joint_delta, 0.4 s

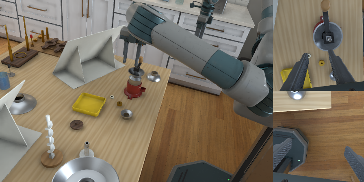R joints -19 126 19 131 115 -66 48, 419 -369 258, 0 0 -100, 0 -100 0, 128. L joints 109 13 -110 84 -70 77 -12, 648 15 205, 0 0 -100, -98 -21 0, 48. Torso joints 651. Base. Camera 218 970 791, 29 -76 -59, -88 -45 14

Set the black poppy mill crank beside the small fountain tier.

R499501501500500501501500 L498464504512502489546500 B500500500
